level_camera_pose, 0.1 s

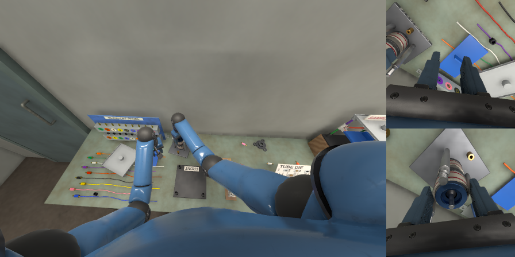R -90 773 474, -3 100 3, -73 0 -68, 62. L -215 713 345, 0 100 9, -89 4 -45, 36. Base. Camera 902, 0 81 59, 100 0 0
R477693368497600503427500432062 L446678336500600509411504455036 B500500500

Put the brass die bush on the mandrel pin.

R477692368497600503427500432072
